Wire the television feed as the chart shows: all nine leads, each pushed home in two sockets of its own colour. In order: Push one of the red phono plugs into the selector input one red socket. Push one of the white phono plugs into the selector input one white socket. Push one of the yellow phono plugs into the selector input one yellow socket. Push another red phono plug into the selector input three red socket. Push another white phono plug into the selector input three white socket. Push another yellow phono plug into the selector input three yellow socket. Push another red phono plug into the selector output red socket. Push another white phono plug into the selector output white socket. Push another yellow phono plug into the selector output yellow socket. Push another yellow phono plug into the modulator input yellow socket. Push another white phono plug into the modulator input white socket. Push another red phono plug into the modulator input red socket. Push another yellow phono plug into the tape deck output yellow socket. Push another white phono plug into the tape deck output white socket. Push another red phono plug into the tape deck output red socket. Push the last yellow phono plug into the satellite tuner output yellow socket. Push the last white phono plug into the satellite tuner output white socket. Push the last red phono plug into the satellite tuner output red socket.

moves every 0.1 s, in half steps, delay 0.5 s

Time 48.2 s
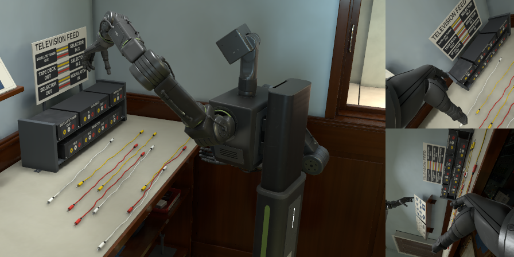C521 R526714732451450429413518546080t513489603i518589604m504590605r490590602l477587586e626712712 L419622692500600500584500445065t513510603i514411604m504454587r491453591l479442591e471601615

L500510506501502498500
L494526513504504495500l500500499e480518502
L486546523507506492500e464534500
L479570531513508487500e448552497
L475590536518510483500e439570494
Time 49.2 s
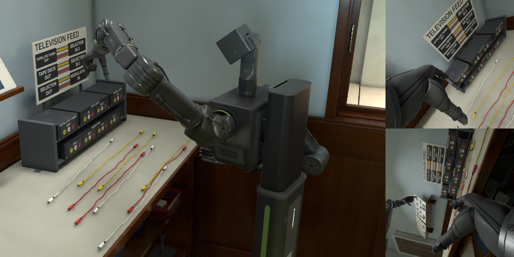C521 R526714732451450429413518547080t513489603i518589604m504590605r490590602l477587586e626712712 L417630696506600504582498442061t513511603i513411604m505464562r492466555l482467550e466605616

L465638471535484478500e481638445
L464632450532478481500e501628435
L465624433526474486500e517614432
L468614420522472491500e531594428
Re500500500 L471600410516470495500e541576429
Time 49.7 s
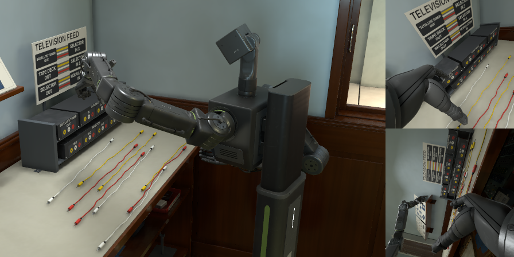C521 R526714732451450429413518547080t513489603i518589604m504590605r490590602l477587586e626712712 L411656702522595522580496440061t513511603i513411604m505464562r492466555l482467550e453626613

L476586408511472498500e548554434
Re502502501 L481570411506474500500e547538442
L487556420503478503500e544522451
L491540432501482504500e539512460
R502500501 L496528448499486504500e529504470
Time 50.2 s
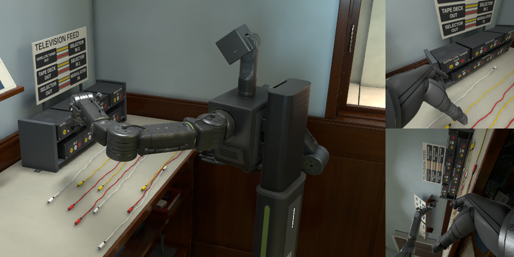C521 R526714732451450429413518546080t513489603i518589604m504590605r490590602l477587586e626712712 L403682692527585545588497452061t513511603i513411604m505464562r492466555l482467550e452652600

L499516466e521504482
L499508483
hold
hold
hold
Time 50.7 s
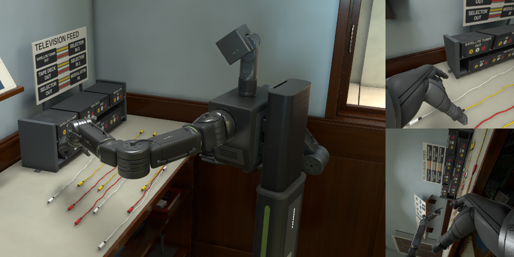C521 R526714732451450429413518546080t513489603i518589604m504590605r490590602l477587586e626713712 L399695675518583552595499468061t513511603i513411604m505464562r492466555l482467550e461660588

hold
hold
L504498501
L506498502
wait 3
L502520501t500498501i500502501
L502542501t500493501i500507501
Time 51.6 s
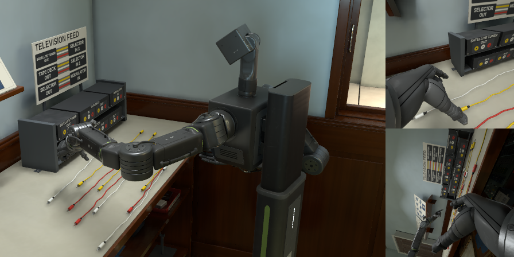C521 R525714732451450429413518546080t513489603i518589604m504590605r490590602l477587586e626713712 L398697672517584552595500470061t513511603i513411604m505464562r492466555l482467550e463660586

L502568501t500490499i500511497
L502580501499498502500t500488494i500512493
L502582501i500512487
L503574499i500510489
L503560499i501510493
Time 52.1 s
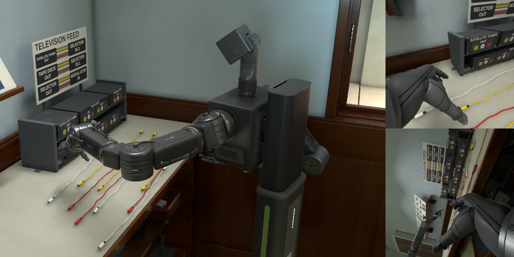C521 R526714732451450429413518546080t513489603i518589604m504590605r490590602l477587586e626712712 L399699672517584552595500470060t513510603i513412604m505464562r492466555l482467550e463660586

L503546499t499505491i501510498
L502528501t499500488i501511500
Lt500492491i500505500
L502504501t500489494i500505500
Lt500490497
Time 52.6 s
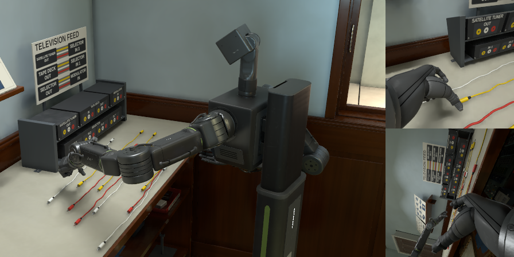C521 R525714732451450429413518546080t513489603i518589604m504590605r490590602l477587586e626712712 L398714672516584552596500471031t513492607i513432592m505464562r492466555l482467550e463663587

Lt501491499
Lt500495499i500502499
Lt501494497i502509496m500500498r500500498l500500498
Lt500500499i500500501m500499500r500500501l500501500
Lt501497500i500498501m500500501r500500501l501500500
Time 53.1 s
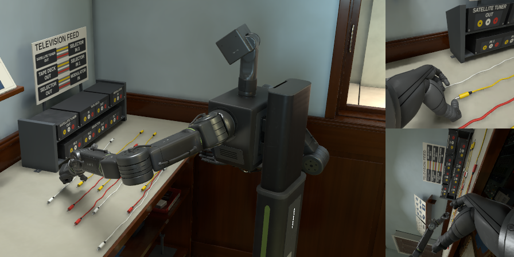C521 R525714732451450429413518546080t513489603i518589604m504590605r490590602l477587586e626712712 L398719672516584552596500471021t513487591i514443592m505464562r492466555l482467550e462665588

L503500505t501496500i500501500m500500501r500499500
L505506516500502500500t500498501i499498500r500499500l500499500
L507510523500504500500r500501500
L507512528r500501500
L509516530
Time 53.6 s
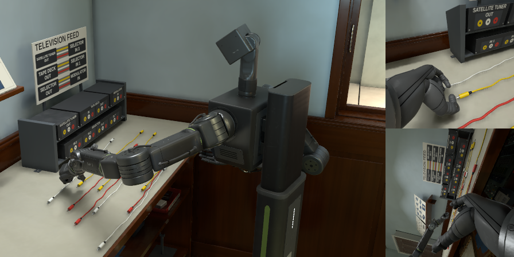C521 R525714732451450429413518546080t513489603i518589604m504590605r490590602l477587586e626712712 L399719672516584552596500471011t514479589i515448591m505463561r492466555l482467550e462665588

L512526538l500501500
L512534538
L511540529
L507540517
L506534508
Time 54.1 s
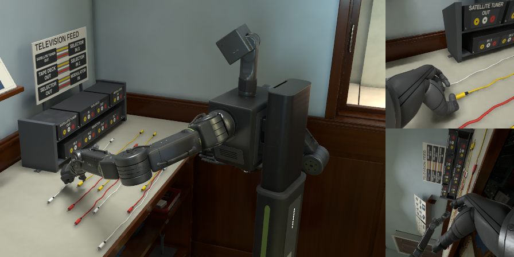C521 R525714732451450429413518547080t513489603i518589604m504590605r490590602l477587586e626712712 L399721675517584552595500469010t514477590i514445591m505463562r492467555l482467550e461666589

L503522503
hold
L503506499
Lm500500502
Lt500497500i500502500
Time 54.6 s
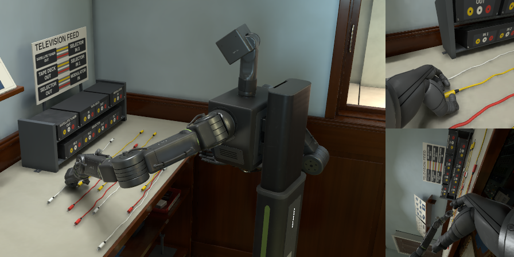C521 R525714732451450429413518546080t513489603i518589604m504590605r490590602l477587586e626712712 L401729681517584552595500469010t514477591i514445591m505463562r492467555l482468550e458670593

Lt500495500i500505500
hold
Lt500501500i500505500
Li500505500
Li500505500
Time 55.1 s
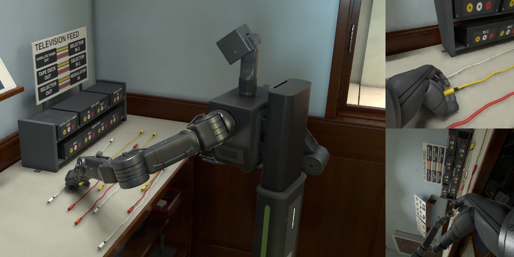C521 R526714732451450429413518546080t513489603i518589604m504590605r490590602l477587586e626712712 L401730681517584552595500469010t514477591i514445591m506463560r492467555l482468550e458671594

Li500505500
Lt500501500i501505500
Lt500499499i500501499
Lt501496499i501503498m499500500r500499499l501499499
Lt501495498m500500498r500500497l501500498
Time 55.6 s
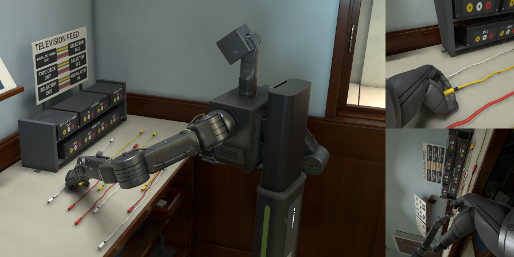C521 R526714732451450429413518546080t513489603i518589604m504590605r490590602l477587586e626713712 L401730681517584552595500469005t514475591i515451592m506463560r492467555l482468550e458671594

Li501503498
Lt500495498i501504498m500500498r500500498l500500498
Lt499496499i500504498m500500498r500500498l500500498
Lm500500498r500500498
Lm500500498r500500498l501499498
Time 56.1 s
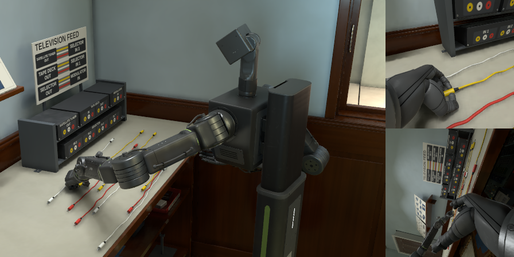C521 R526714732451450429413518546080t513489603i518589604m504590605r490590602l477587586e626713712 L401730681517584552595500469003t515475590i516455591m505463560r492466555l482467549e458671594

hold
Lm500500498r500499498l500499498
L500498494
L496490482
L489482463
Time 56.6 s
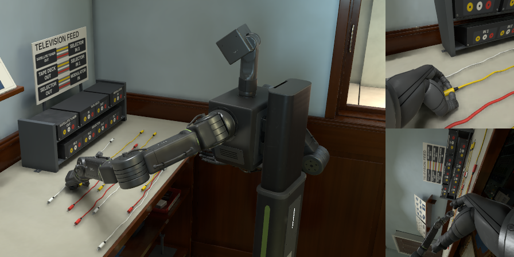C521 R526714732451450429413518546080t513489603i518589604m504590605r490590602l477587586e626712712 L401730681517584552595500469002t515474590i516455591m506463557r492467551l482467546e458671594

L484478442i501503499r499499499l500499500
L478478421t500498499r499499500
L474484402m500500501r500499501l500500501
L471488391m500500502
L469492386r500500502
L468496383
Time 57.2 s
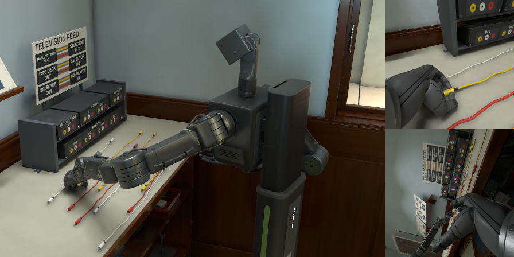C521 R525714732451450429413518546080t513489603i518589604m504590605r490590602l477587586e626713712 L400729678517584552595500469002t514474590i516455591m506463555r492466549l482466544e459670592

L468498383
L468500388
L470502395
L474506407t501497499
L478508421r500500499
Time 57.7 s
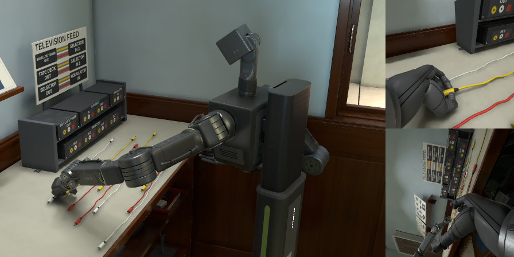C521 R526714732451450429413518546080t513489603i518589604m504590605r490590602l477587586e626712712 L394727657517584552595500469002t514474590i516454592m506463557r492465550l482466545e464665585

L483512437t501495499i500505498m500500499
L488514454t501495498m500500498r500500498l500500499
L493512472t500497499i500503499m500500499r500500499
L499508485t500500499i501500500m500500501r500500501l500500501
Lt500501500i500499500l500500501
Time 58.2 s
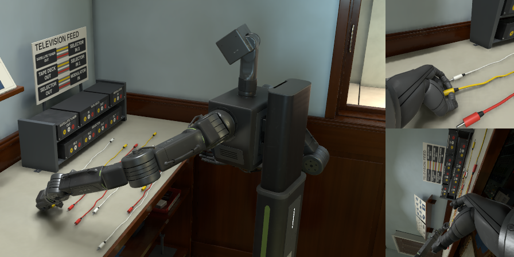C521 R526714732451450429413518547080t513489603i518589604m504590605r490590602l477587586e626712712 L387728635517584552595500469003t514474590i516454592m506463557r491465551l482466545e467664583

Lt500502500i500498500
Lt500503500i500497499
Lt500503500i500497499
Lt500506501i500492499m500500502r500500502l500500501
Lt500506500i499493500m500501504l501501502
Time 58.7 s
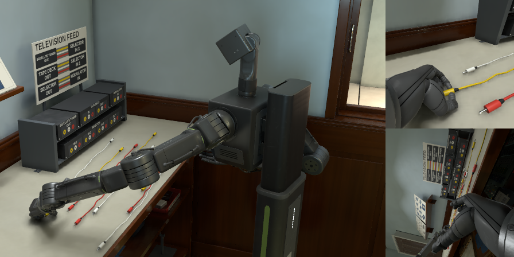C521 R526714732451450429413518546080t513489603i518589604m504590605r490590602l477587586e626712712 L385730627517584552595500469003t514474590i516454593m506463556r492465550l482466545e466666584

Ll501501503
Lt499503500i499498500m500501503r500500502
L501500503t500498500m500500503l500501502
Lt500495500l500500502
Lm499500504r500500501
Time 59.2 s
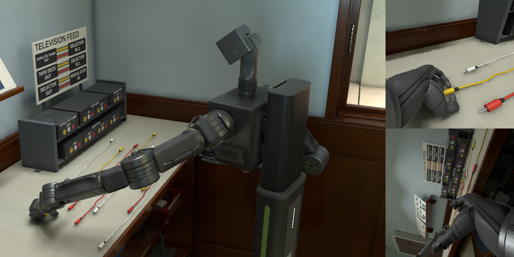C521 R526714732451450429413518546080t513489603i518589604m504590605r490590602l477587586e626712712 L385730627517584552595500469011t514479591i516448591m506463558r492465552l481466546e466666584

Lm499499504
Lt500498500r500501501
Lm500499504
hold
hold
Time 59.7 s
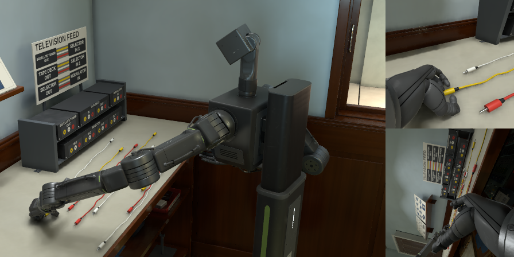C521 R526714732451450429413518546080t513489603i518589604m504590605r490590602l477587586e626712712 L385730627517584552595500469012t514479590i515444592m506464560r492465554l482467549e466666584

Lm500499503
hold
L503498503m500499503
L503482503
L503462503
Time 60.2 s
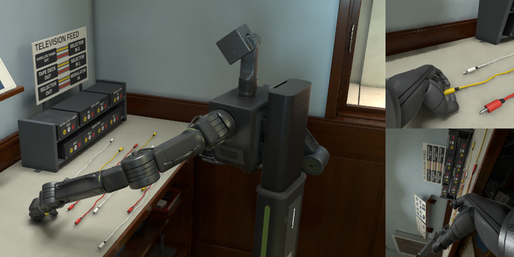C521 R526714732451450429413518546080t513489603i518589604m504590605r490590602l477587586e626712712 L385730627516584552595500469010t514476590i515444592m505464562r492466555l482467550e466666584

L504434501
L506410500m500500499
L509388499m500500498
L511376498
L514374496m500501498
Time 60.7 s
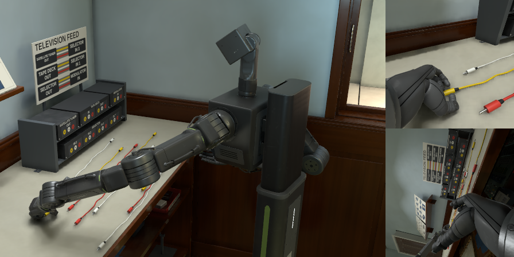C521 R525714732451450429413518547080t513489603i518589604m504590605r490590602l477587586e626713712 L385728627517584552595500469010t514476590i515444592m505463565r492466555l482467550e466665583

L514380496
L514392496
L511406498
L509424499
L507442498
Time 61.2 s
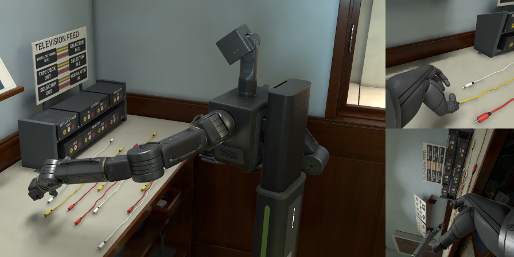C521 R526714732451450429413518546080t513489603i518589604m504590605r490590602l477587586e626713712 L386709627516584552595500469010t514476590i515444592m505463563r492466555l482467550e470658579

L504464499
Le501504498
hold
hold
hold
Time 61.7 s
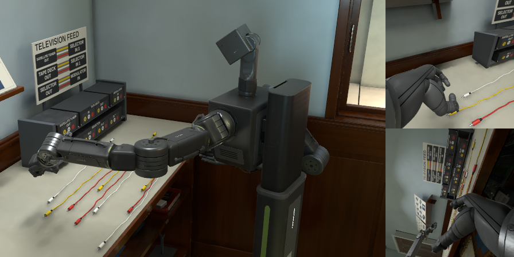C521 R526714732451450429413518546080t513489603i518589604m504590605r490590602l477587586e626713712 L388689626516584552595500469010t514476590i515444592m505464562r492466555l482467550e474653577

hold
hold
B500494496
B501483488
B501469478
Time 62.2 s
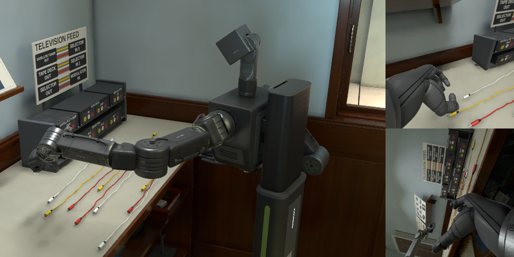C521 R526714732451450429413518547080t513489603i518589604m504590605r490590602l477587586e626713712 L388686626517584552595500469010t514476590i515444592m505464562r492466555l482467550e475653576

B501456469
B501446462
B501441458
L502500501 B501439457
B501441458
B501446462
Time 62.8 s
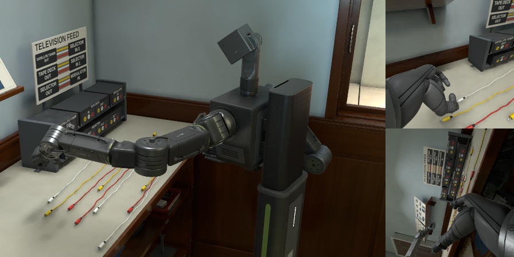C521 R531714738449450430415518549080t513489603i518589604m504590605r490590602l477587586e631713716 L390686636519584552594500466010t514476590i515444592m505464562r492466555l482467550e475653585

B501455468
B501467477
B500482487
hold
hold
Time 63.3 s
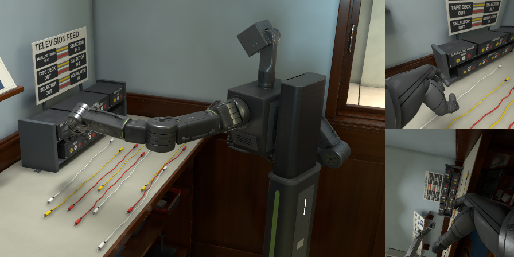C521 R558714769439450439423518562080t513489603i518589604m504590605r490590602l477587586e653713730 L404686689526584548588500452010t514476590i515444592m505464562r492466555l482467550e480653625

hold
hold
hold
hold
hold
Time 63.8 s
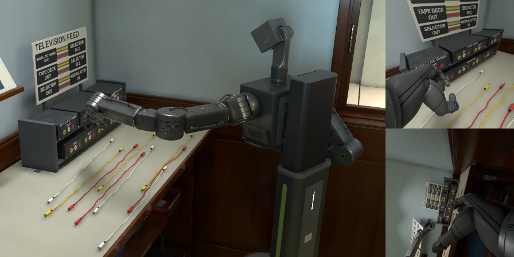C521 R574714781435449443428518567080t513489603i518589604m504590605r490590602l477587586e665713736 L414685714529584545584500446010t514476590i515444592m505464562r492466555l482467550e484653643

hold
hold
hold
L514506522500498500500
L524516542500494500500
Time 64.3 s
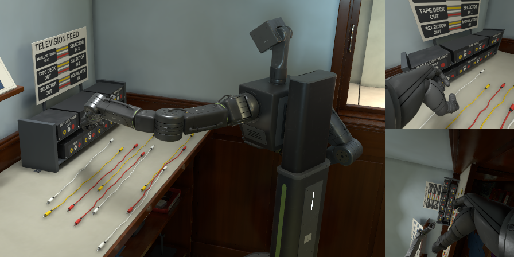C521 R573714781435450443428518567080t513489603i518589604m504590605r490590602l477587586e665713736 L413686713529584546584500446010t514476590i515444592m505464562r492466555l482467550e484653643

L536528567500490500500
L547534586500486500500
L555542599500484500500
L559546606500484500500
L560550611502484501500
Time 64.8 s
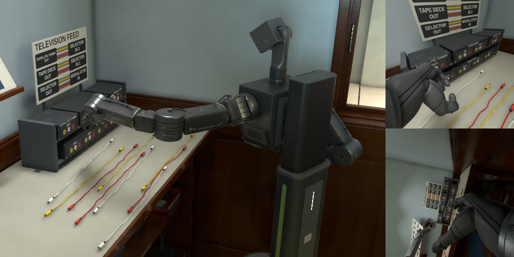C521 R573714780435450443428518567080t513489603i518589604m504590605r490590602l477587586e665713736 L414686714529584546584500446010t514476590i515444592m505464562r492466555l482467550e484653643

L560552611502482501500
L560556609502482501500
L557558606502482501500
L553560598502484501500
L546560587502484501500
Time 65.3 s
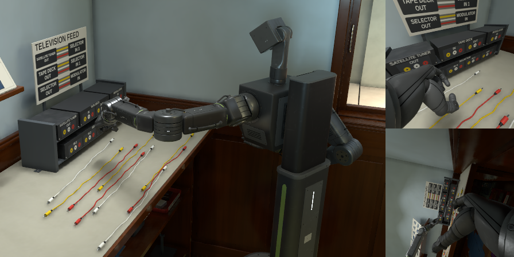C521 R573714781435450443428518567080t513489603i518589604m504590605r490590602l477587586e665713736 L424695732525584548589499455010t514476590i515444592m505464562r492466555l482467550e483654644

L539558572502486501500
L530558555500488500500
L521552537
L514542522
L509528511499498502500
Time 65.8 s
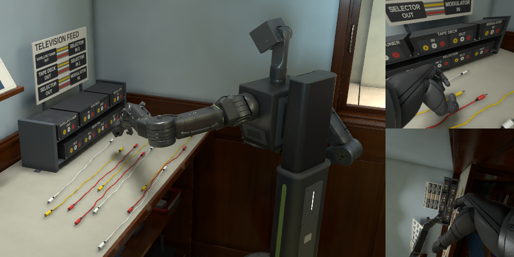C521 R573714781435450443428518567080t513489603i518589604m504590605r490590602l477587586e665713736 L435707754519584551594500466010t514476590i515444592m505464562r492466555l482467550e477663652

hold
hold
L503500499
hold
hold
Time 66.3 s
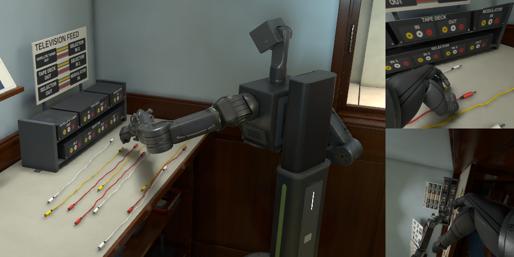C521 R573714781435450443428518567080t513489603i518589604m504590605r490590602l477587586e665713736 L440718763516584552596499472010t514476590i515444592m505464562r492466555l482467550e474672661

hold
L505506516
L510516533
L514528547500502500500e489526539
L514536547
L511540535
L508540522502500501500
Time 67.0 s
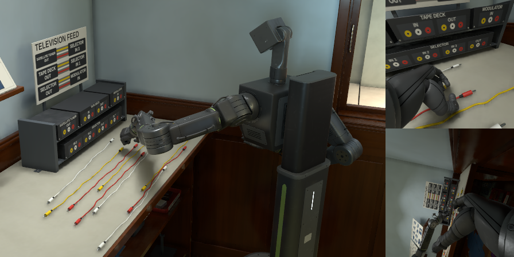C521 R573714781435450443428518567080t513489603i518589604m504590605r490590602l477587586e665713736 L440719764515584552596500472010t514476590i515444592m505464562r492466555l482467550e474673661

L506536508
L503528503
L502516501
hold
hold
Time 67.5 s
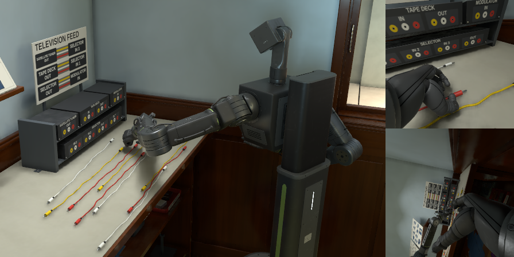C521 R573714781435450443428518567080t513489603i518589604m504590605r490590602l477587586e665713736 L442725771516584552596500471010t514476590i515444592m505464562r492466555l482467550e472678668

hold
Lt500496500i500505500
hold
hold
Lt500497500i501505500
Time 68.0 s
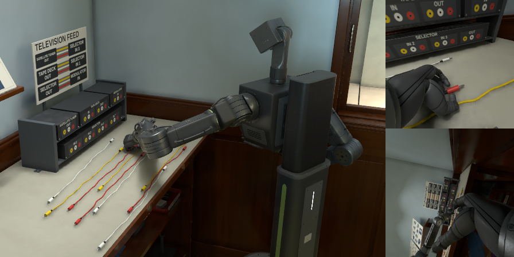C521 R573714781435450443428518567080t513489603i518589604m504590605r490590602l477587586e665713736 L442730772516584553596500471010t515476590i515444591m505464562r492466555l482467550e473681670

hold
Li500505500
Lt499500500i500503500
Lt499499499i500502499
Lt500496498i501504498m500500498r500500498l500500498
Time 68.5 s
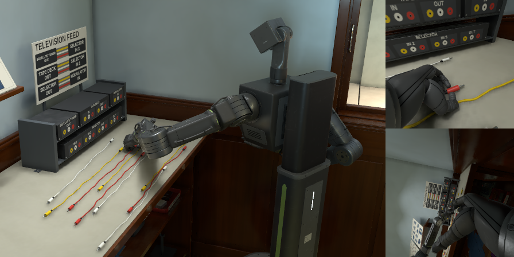C521 R573714781435450443428518567080t513489603i518589604m504590605r490590602l477587586e665713736 L442730772516584553596500472005t515474590i515448591m505464562r492466555l482467550e473681670

Li501504498m500500497l501500498
Lr500500498
Lm500500497r500500498l501500498
Li500504499m500500497r500500498
Lr500500498l500500498
